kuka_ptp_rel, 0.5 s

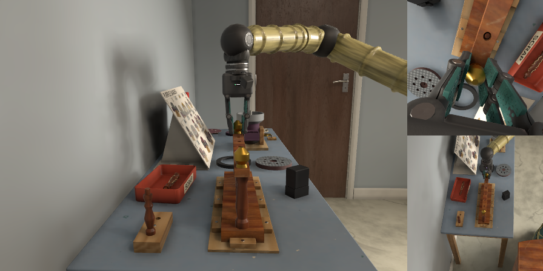R joints 129 44 62 102 116 86 -42, 724 -218 171, 0 0 -100, 100 2 0, 24. Torso joints 441. Camera 759 611 321, 7 -98 -21, -100 -7 -3

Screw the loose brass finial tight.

PTP_REL {A1 5.45, A2 -2.52, A3 -7.91, A4 0.02, A5 4.08, A6 -4.53, A7 54.16}
GRIP(15.1)
